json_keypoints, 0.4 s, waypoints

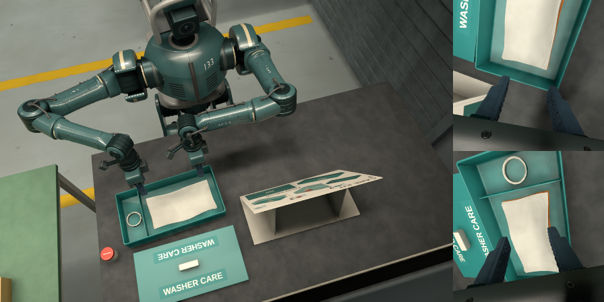R 403 -264 183, 21 2 -98, -98 -4 -22, 50. L 394 -62 183, 21 0 -98, -98 -4 -21, 50. Base. Camera 886 -65 1201, -46 10 -88, 27 96 -3
{"right": {"points": [377.6, -266.7, 300.2, 437.7, -262.8, 190.6, 369.0, -265.6, 175.4]}, "left": {"points": [368.4, -62.7, 300.2, 359.4, -63.6, 175.6, 427.9, -60.8, 190.3]}, "base": [0.0, 0.0, 0.000]}

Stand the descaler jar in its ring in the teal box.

{"right": {"points": [415.3, -305.3, 286.5, 472.9, -302.1, 174.8, 398.8, -305.1, 161.8]}, "left": {"points": [375.4, -23.4, 301.4, 361.2, -24.5, 177.2, 430.3, -21.6, 189.1]}}
